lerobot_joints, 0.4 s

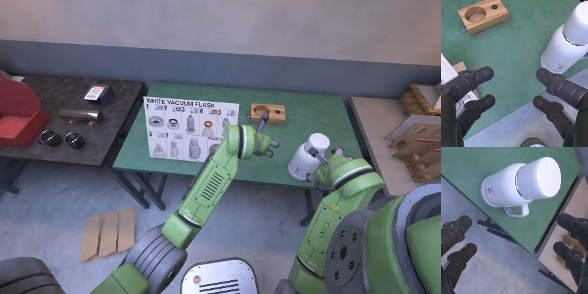R joints 34 -37 39 131 141 116 162, 365 -392 282, 51 -35 -78, 40 -71 58, 94, tips 19 -55 147, 18 55 146, -18 55 146, -18 -55 147. L joints -45 -15 71 61 154 88 -115, 489 -209 290, 48 -48 -73, -70 -71 0, 46, tips 18 31 147, 18 -31 147, -18 -31 147, -18 31 147. Torso joints 830. Base. Camera 102 -11 846, 57 -8 -82, -14 -99 0
{"right_j1.pos": 34.2, "right_j2.pos": -37.3, "right_j3.pos": 39.5, "right_j4.pos": 131.1, "right_j5.pos": 141.1, "right_j6.pos": 116.1, "right_j7.pos": 162.3, "right_grip.pos": 74, "right_thumb_x.pos": 18.7, "right_thumb_y.pos": -54.7, "right_thumb_z.pos": 146.5, "right_index_x.pos": 18.4, "right_index_y.pos": 55.0, "right_index_z.pos": 146.4, "right_middle_x.pos": -18.4, "right_middle_y.pos": 55.1, "right_middle_z.pos": 146.4, "right_ring_x.pos": -18.4, "right_ring_y.pos": -54.8, "right_ring_z.pos": 146.9, "left_j1.pos": -44.9, "left_j2.pos": -15.0, "left_j3.pos": 71.0, "left_j4.pos": 60.6, "left_j5.pos": 154.3, "left_j6.pos": 87.7, "left_j7.pos": -115.4, "left_grip.pos": 36, "left_thumb_x.pos": 18.3, "left_thumb_y.pos": 30.9, "left_thumb_z.pos": 146.7, "left_index_x.pos": 18.4, "left_index_y.pos": -31.1, "left_index_z.pos": 146.8, "left_middle_x.pos": -18.4, "left_middle_y.pos": -30.8, "left_middle_z.pos": 146.7, "left_ring_x.pos": -18.4, "left_ring_y.pos": 30.8, "left_ring_z.pos": 147.1, "t1.pos": 830.1, "forward.pos": 0.0, "left.pos": 0.0, "turn_left.pos": 0.0}

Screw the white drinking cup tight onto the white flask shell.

{"right_j1.pos": 34.8, "right_j2.pos": -38.5, "right_j3.pos": 37.0, "right_j4.pos": 133.7, "right_j5.pos": 143.5, "right_j6.pos": 112.5, "right_j7.pos": 163.8, "right_grip.pos": 74, "right_thumb_x.pos": 18.7, "right_thumb_y.pos": -54.8, "right_thumb_z.pos": 146.5, "right_index_x.pos": 18.4, "right_index_y.pos": 55.0, "right_index_z.pos": 147.0, "right_middle_x.pos": -18.4, "right_middle_y.pos": 55.0, "right_middle_z.pos": 147.0, "right_ring_x.pos": -18.4, "right_ring_y.pos": -55.1, "right_ring_z.pos": 146.9, "left_j1.pos": -44.9, "left_j2.pos": -15.1, "left_j3.pos": 71.0, "left_j4.pos": 60.7, "left_j5.pos": 154.3, "left_j6.pos": 87.6, "left_j7.pos": -115.4, "left_grip.pos": 36, "left_thumb_x.pos": 18.3, "left_thumb_y.pos": 30.7, "left_thumb_z.pos": 146.7, "left_index_x.pos": 18.4, "left_index_y.pos": -30.6, "left_index_z.pos": 146.8, "left_middle_x.pos": -18.4, "left_middle_y.pos": -30.9, "left_middle_z.pos": 146.9, "left_ring_x.pos": -18.4, "left_ring_y.pos": 30.5, "left_ring_z.pos": 147.1, "t1.pos": 830.1, "forward.pos": 0.1, "left.pos": 0.0, "turn_left.pos": 0.0}
